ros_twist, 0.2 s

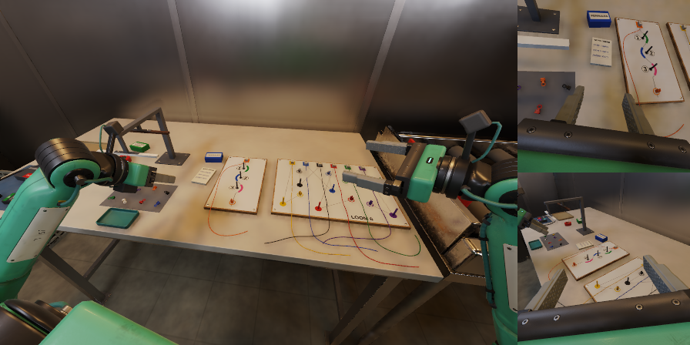R 528 -62 244, 41 89 -22, 91 -38 16, 110. L 445 423 132, 73 -7 -68, -3 -100 8, 56. Camera 135 30 473, 75 26 -61, 33 -94 0

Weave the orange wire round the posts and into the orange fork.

right_twist: {linear: {x: 0.000, y: 0.000, z: 0.000}, angular: {x: 0.00, y: 0.00, z: 0.00}}
right_gripper: {position: 0.110}
left_twist: {linear: {x: 0.012, y: -0.126, z: -0.021}, angular: {x: 0.04, y: 0.44, z: 0.21}}
left_gripper: {position: 0.056}
